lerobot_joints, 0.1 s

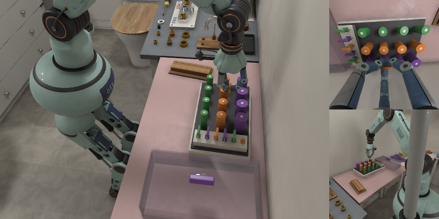R joints 13 31 86 3 55 -70, 535 -125 177, 2 1 -100, 57 82 2, 3, tips 0 -5 146, 6 4 146, -14 9 146. Torso joints 278. Base. Camera 499 -810 814, -17 65 -74, 98 18 -7
{"j1.pos": 13.3, "j2.pos": 31.0, "j3.pos": 85.8, "j4.pos": 3.0, "j5.pos": 54.6, "j6.pos": -70.4, "grip.pos": 2, "thumb_x.pos": 0.0, "thumb_y.pos": -5.0, "thumb_z.pos": 145.9, "index_x.pos": 6.1, "index_y.pos": 4.5, "index_z.pos": 145.8, "middle_x.pos": -13.9, "middle_y.pos": 9.2, "middle_z.pos": 145.7, "t1.pos": 277.6, "forward.pos": 0.0, "left.pos": 0.0, "turn_left.pos": 0.0}

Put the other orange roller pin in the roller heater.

{"j1.pos": 17.4, "j2.pos": 35.8, "j3.pos": 77.0, "j4.pos": 3.1, "j5.pos": 58.4, "j6.pos": -75.4, "grip.pos": 0, "thumb_x.pos": 0.0, "thumb_y.pos": 5.0, "thumb_z.pos": 140.6, "index_x.pos": -6.3, "index_y.pos": -3.6, "index_z.pos": 137.5, "middle_x.pos": -1.7, "middle_y.pos": 1.1, "middle_z.pos": 138.8, "t1.pos": 277.6, "forward.pos": 0.0, "left.pos": 0.0, "turn_left.pos": 0.0}
